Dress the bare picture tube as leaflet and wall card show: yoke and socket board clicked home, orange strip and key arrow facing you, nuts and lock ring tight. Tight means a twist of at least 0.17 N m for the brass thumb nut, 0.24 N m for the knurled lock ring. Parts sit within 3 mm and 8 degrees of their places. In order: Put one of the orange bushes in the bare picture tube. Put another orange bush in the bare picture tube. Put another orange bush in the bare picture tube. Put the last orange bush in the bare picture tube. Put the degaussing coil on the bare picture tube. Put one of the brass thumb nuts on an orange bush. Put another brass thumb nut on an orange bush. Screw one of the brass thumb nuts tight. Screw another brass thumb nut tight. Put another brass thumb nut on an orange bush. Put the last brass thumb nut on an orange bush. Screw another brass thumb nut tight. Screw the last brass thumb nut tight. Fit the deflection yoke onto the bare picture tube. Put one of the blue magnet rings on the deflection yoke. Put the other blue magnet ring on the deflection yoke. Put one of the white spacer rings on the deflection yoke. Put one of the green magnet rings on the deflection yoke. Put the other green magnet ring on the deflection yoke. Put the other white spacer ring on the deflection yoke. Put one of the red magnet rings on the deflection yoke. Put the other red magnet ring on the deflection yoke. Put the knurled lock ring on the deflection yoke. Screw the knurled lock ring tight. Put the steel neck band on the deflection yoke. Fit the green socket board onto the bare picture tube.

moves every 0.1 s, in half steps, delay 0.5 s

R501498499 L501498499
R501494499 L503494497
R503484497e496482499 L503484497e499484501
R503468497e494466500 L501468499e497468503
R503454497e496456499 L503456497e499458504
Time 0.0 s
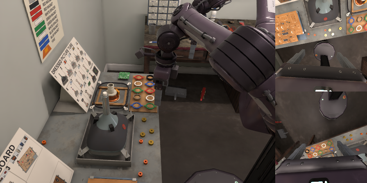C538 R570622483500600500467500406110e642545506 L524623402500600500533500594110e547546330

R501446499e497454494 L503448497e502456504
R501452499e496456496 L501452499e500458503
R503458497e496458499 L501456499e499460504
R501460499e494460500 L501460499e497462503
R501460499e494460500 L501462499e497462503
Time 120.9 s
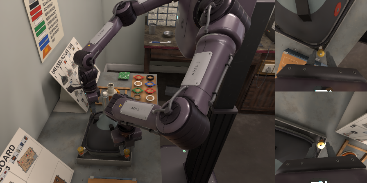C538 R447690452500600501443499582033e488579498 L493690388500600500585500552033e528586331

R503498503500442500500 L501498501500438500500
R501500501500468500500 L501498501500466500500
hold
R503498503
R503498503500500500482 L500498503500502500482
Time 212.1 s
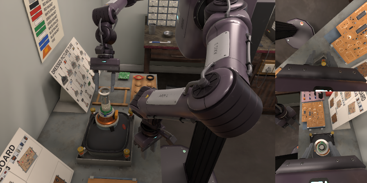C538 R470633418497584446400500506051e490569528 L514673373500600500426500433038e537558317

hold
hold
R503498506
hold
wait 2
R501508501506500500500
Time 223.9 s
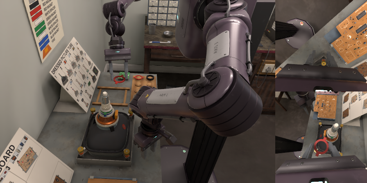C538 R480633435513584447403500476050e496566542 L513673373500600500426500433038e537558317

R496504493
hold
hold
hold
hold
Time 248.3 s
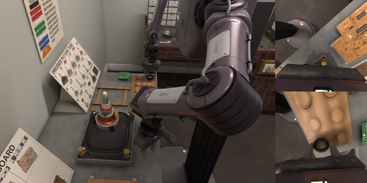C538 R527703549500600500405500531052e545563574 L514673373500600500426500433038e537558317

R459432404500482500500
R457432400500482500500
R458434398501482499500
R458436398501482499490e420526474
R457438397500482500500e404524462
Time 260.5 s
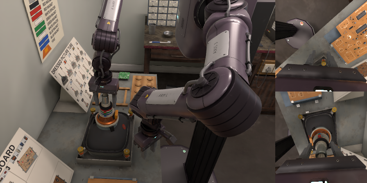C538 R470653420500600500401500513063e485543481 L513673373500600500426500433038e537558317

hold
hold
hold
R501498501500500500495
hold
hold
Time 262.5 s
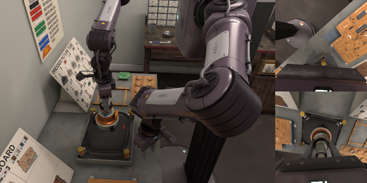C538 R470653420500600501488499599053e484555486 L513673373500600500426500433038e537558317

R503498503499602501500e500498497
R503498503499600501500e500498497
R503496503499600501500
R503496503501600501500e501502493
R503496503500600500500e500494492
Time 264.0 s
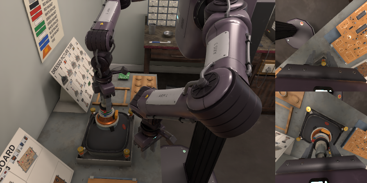C538 R470654420500600500540500409053e484560488 L513673373500600500426500433038e537558317

R503500503500452500500e498482487
R503498503500428500500
R503498503500408500500
R503498503500400500500
R503498503500400500500e501468484
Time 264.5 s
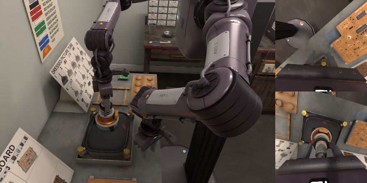C538 R470653420500600500530500405063e484560488 L514673373500600500426500433038e537558317

R503498503500400500500
R500498503500400500500
R501498501500400500500
R501498501500400500500e506468479
R502498504500400500500
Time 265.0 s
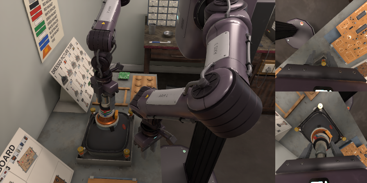C538 R470653420500600500584500447063e484555487 L514673373500600500426500433038e537558317

R501498501500398500500e503486491
R501498501500400500500e501504496
R501500501500400500500e500508497
R501498501500400500500
R503498503500400500500e501496496
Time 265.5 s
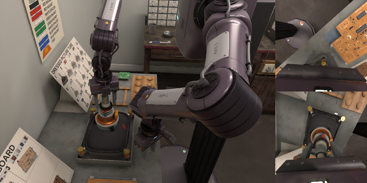C538 R470653420500600501588500548063e485544482 L513673373500600500426500433038e537558317

R503498503500398500500e500504500
R503500503500398500500e501504496
R501498501500400500500e500504497
R503498500500400500500e500508497
R503500503500400500500e501506496
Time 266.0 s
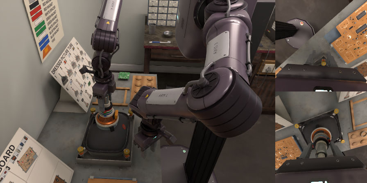C538 R469653420500600501510499599063e485543481 L513673373500600500426500433038e537558317

R503500503500402500500e501500496
R501496501500418500500e501498496
R501496501500440500500e500504497
R503500503500468500500
R503500503500490500500
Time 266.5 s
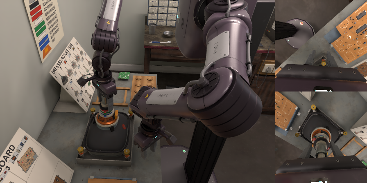C538 R470653420500600500424499565063e485544481 L514673373500600500426500433038e537558317

hold
R501498501500502500484
hold
R503498503
hold
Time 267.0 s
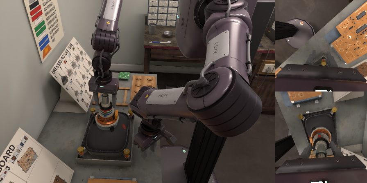C538 R470653420500600500401500513063e485544481 L514673373500600500426500433038e537558317

hold
hold
R503498503500500500493
R503498503500500500504
hold
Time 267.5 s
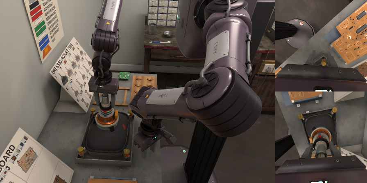C538 R470653420500600501401500514053e485544481 L514673373500600500426500433038e537558317

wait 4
R503498503500524500500
R503498503500550500500
R502498504500574500500
R502498504499592501500
R502498504499598501500
R503498503500600500500
R503498503500600500500
R503498503500600500500
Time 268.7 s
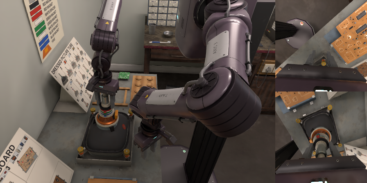C538 R470653420500600501408500539053e484545482 L513673373500600500426500433038e537558317

R503498503500602500500
R503498503499602501500e502520507
R503498503499600501500e500504500
R503498503499600501500e500498497
R503496503499600501500e500498497
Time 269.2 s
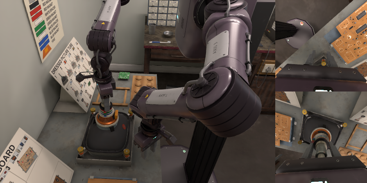C538 R469653420500600501487499599053e484556487 L513673373500600500426500433038e537558317

R504496501499600501500e501500501
R504496501499602501500e501506501
R504496501499602501500e500498497
R504496501499600501500e500498497
R504496501499600501500e500498497
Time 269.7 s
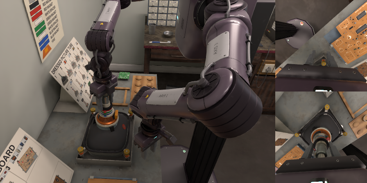C538 R470653420500600501575499567053e484558487 L514673373500600500426500433038e537558317

R504496501499600501500e500498497
R504496501499600501500e500500497
R503496500500602500500e501500493
R503496503500602500490e501504496
R503498503501586501500
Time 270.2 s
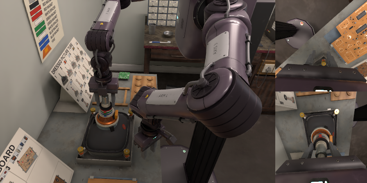C538 R470653420500600500597500476053e484559488 L513673373500600500426500433038e537558317

R503498503500564500493
R501498501499536501490
hold
R501498501500504500504
hold
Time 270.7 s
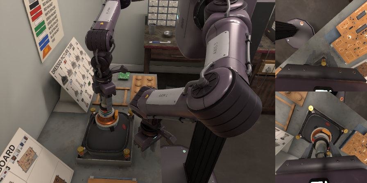C538 R470653420500600501542501409054e484559488 L514673373500600500426500433038e537558317

hold
hold
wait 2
R503498503500502500514
hold
R503500503
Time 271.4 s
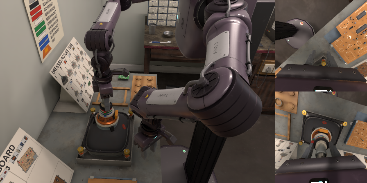C538 R470653420500600501528501404052e484561488 L514673373500600500426500433038e537558317

hold
hold
hold
R503490503500490500500
R503480503500478500500
R500466503499460501500e494456495
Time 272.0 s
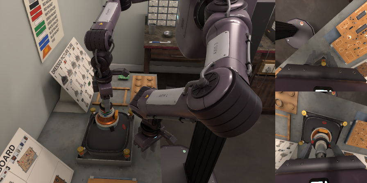C538 R470653420500600501527501404066e484561488 L514673373500600500426500433038e537558317

R500450503500438500500e496418493 Le499502501
R500430506500414500500e501402490
R502424510501400499491e506412497
R509454522503418497500e504448504
R517494540507440496500e502476510
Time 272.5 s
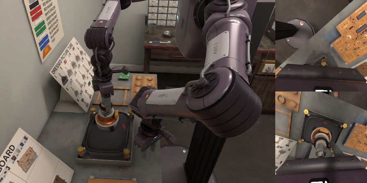C538 R470649420500600500544500410066e483556488 L514673373500600500426500433038e537558317

R523524560511438497500
R529544571514426497500
R532554574514420500500
R531556575516418504500e501496496
R532556574516416504500e503492491
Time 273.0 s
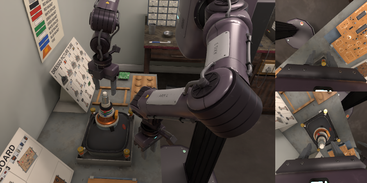C538 R471637425501600503594500465066e484537490 L514673373500600500426500433038e537558317

R531558573514416505500e501502493
R531560573513418509500e493532513
R532558571512416511500e488554536
R531558573510416512500e490564554
R532560571506418514500e497570574
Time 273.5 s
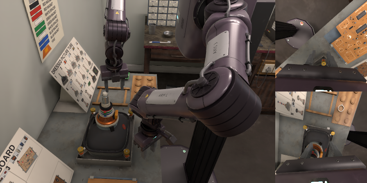C538 R479651445493598516592500540057e484536491 L514673373500600500426500433038e537558317

R530558564503422514500e503568593
R530552558503424514500e508542582
R524540547502440513500e512522572
R517528532497458509500e524526594
R513522524497468506500e542538619
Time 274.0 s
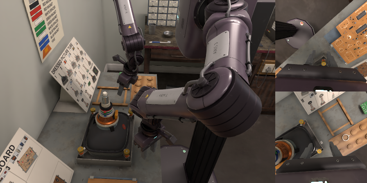C538 R486667462473595513542500591057e482546498 L513673373500600500426500433038e537558317

R513520524497470506500e559544621
R512518525497472506500e569540611
R511518527497470506500e574536597
R512522528496464507500e579532585
R514528532495456509500e577524572
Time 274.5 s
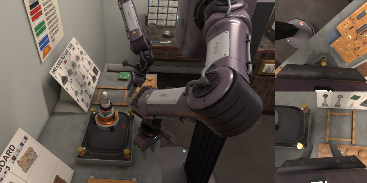C538 R493679475460592494484500599057e488561529 L514673373500600500426500433038e537558317

R515530533493454510500e567516554
R517532538493452510500e558508543
R521536545492444509500e552500538
R524536544490444507500e548500531
R519526532493458504500e537502521
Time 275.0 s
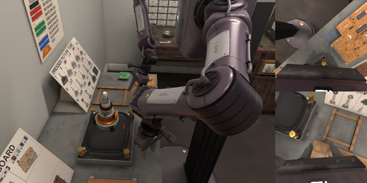C538 R497686484460589480454499589057e509570554 L514673373500600500426500433038e537558317

R512514519496474504500e523502513
R506504508
R503500503500498500500
hold
hold
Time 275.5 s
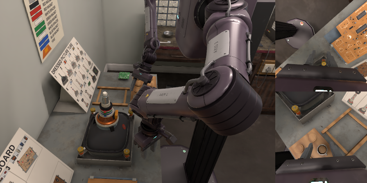C538 R503695494469585457419500558057e522571564 L514673373500600500426500433038e537558317

hold
hold
R500500497
hold
R501500499
hold
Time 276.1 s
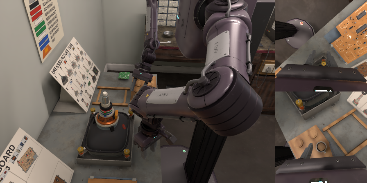C538 R503696496470584455416499554057e524571565 L513673373500600500426500433038e537558317

hold
R503508500
R504516498e504516496
R504522498e510522495
R503526503e510524495
R501526501e505522494
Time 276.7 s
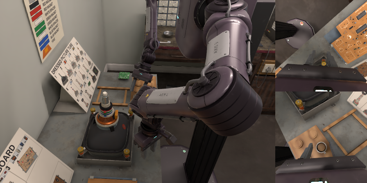C538 R503696495470584455416499554057e523572564 L514673373500600500426500433038e537558317

R501522499e504520493
hold
R501502501
hold
R503500500500500500478
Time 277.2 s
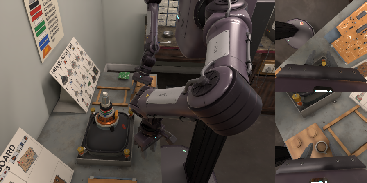C538 R504702495470584455416500554057e525577563 L514673373500600500426500433038e537558317

hold
hold
R501498501
hold
hold
hold
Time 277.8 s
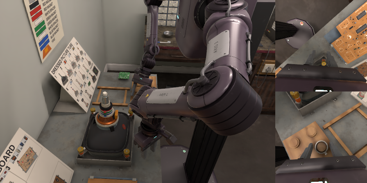C538 R504704495470584455416500554057e525579562 L514673373500600500426500433038e537558317

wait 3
R503496500
R503490500e510496507
R501482501e516490512
R501472499e518484516
R497456492e526478522
R492440479e536472526
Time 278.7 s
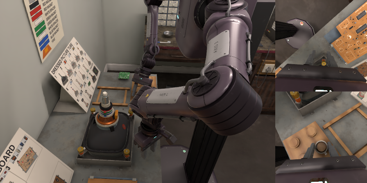C538 R504704495470584455416500554044e526579562 L514673373500600500426500433038e537558317

R485422461e529470522
R477408443
R468404429
R465406423
R465410418
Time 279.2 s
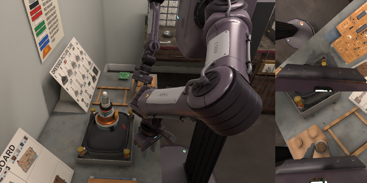C538 R503697494470584455416500554044e530575566 L514673373500600500426500433038e537558317

R465412415
R465416415
R463418413
R462420409e408496441
R460422408e402490430
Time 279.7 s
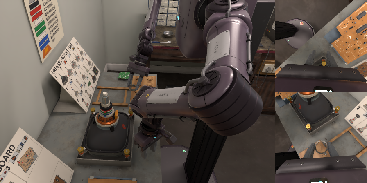C538 R496673478470584455416499554044e532569569 L514673373500600500426500433038e537558317

R460426408e407488418
R460430408e414484408
R460434405
R462444409
R468464420
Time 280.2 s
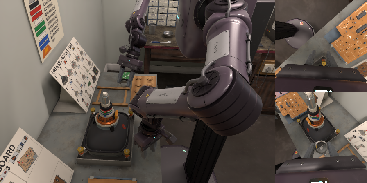C538 R484648451470584454416500554044e508568555 L514673373500600500426500433038e537558317

R474484437
R485502464
R494514489
R500512500
hold
